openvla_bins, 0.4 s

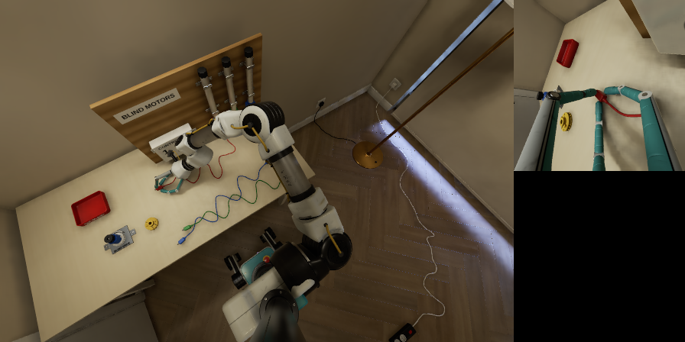R -445 72 934, -77 48 43, 54 10 84, 21, tips 0 -13 199, 16 9 199, -17 9 199. Camera 914, 0 -36 -93

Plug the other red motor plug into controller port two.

128 128 128 128 128 128 0 128 129 127 123 124 128 133 126 128
